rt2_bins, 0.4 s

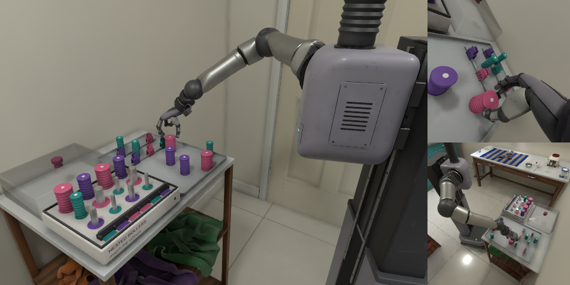R 545 -341 77, 0 -1 -100, 100 -1 0, 46, tips 13 10 105, 20 68 105, 5 68 105, -8 34 55. Base. Camera 201 563 521, 17 -88 -45, -98 -19 1

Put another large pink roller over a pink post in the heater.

0 128 128 124 128 128 128 155 128 131 128 128 123 128 128 124 128 128 128 128 128 128 128
